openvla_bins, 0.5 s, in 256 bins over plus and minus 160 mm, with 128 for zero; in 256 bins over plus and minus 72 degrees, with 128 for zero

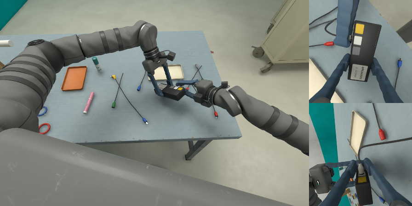R 121 -74 655, -54 -28 79, 37 77 52, 19. L 50 -65 672, 35 77 54, -70 60 -40, 55. Camera 612, 0 -53 -85

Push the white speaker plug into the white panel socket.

169 130 107 120 134 125 39 129 127 128 134 129 133 92
